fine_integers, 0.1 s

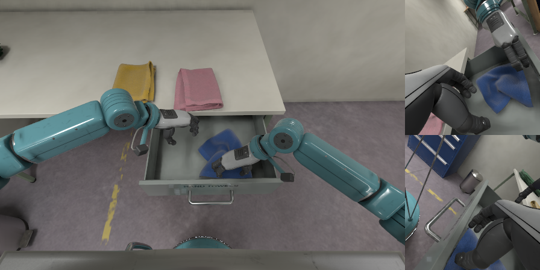R 367 -90 761, 0 0 -100, -1 100 0, 54, tips 15 12 124, 21 81 126, 4 81 125. L 458 59 833, 5 -10 -99, -47 88 -11, 53, tips 15 -13 125, 21 -81 126, 4 -81 126. Base. Head 0 57. Camera 148 0 1324, 54 0 -84, 0 -100 0
36740,-9040,76143,114,-31373,-1,5390,1512,1241,12425,2099,8113,12555,433,8149,12532,45765,5893,83291,-7557,30160,-1673,5298,1524,-1283,12461,2135,-8083,12567,393,-8079,12558,0,0,0,1,9985

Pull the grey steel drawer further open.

35343,-9141,76043,92,-31390,2,5427,1526,1283,12424,2092,8092,12557,436,8163,12534,45759,5899,83285,-7559,30160,-1673,5336,1529,-1313,12459,2132,-8102,12568,395,-8071,12559,6,15,-1,1,9980
